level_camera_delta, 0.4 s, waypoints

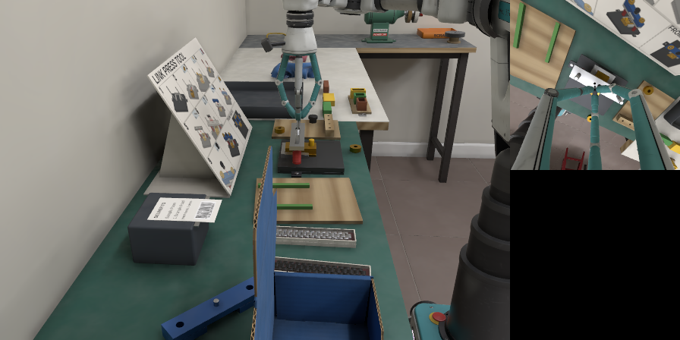R 94 358 1050, 0 100 0, 10 0 99, 6, tips 0 -9 199, 8 5 199, -8 5 199. Base. Camera 480, -1 43 90, 100 2 0

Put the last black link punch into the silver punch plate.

R499511499500500500494t500510497i487492495m513491495 B500500500
